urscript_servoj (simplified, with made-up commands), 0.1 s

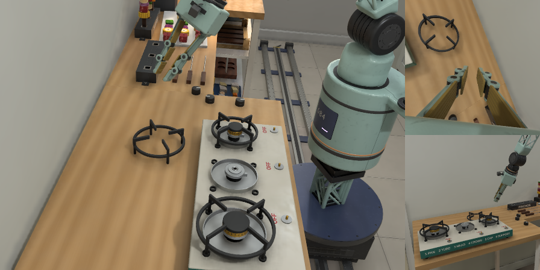R joints 0 21 128 18 -1 -58, 759 -4 153, 52 -1 -86, 55 -77 34, 27. Torso joints 28. Base. Camera 1056 1087 743, -30 -75 -59, -94 32 7
servoj([0.0040, 0.3708, 2.2399, 0.3152, -0.0120, -1.0175])
rq_move(216)
set_torso([0.028])
set_base([0.000, 0.000, 0.0000])

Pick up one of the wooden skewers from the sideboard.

servoj([0.0851, 0.3351, 2.2696, 0.4035, 0.0571, -1.2279])
set_base([0.000, 0.000, 0.0003])
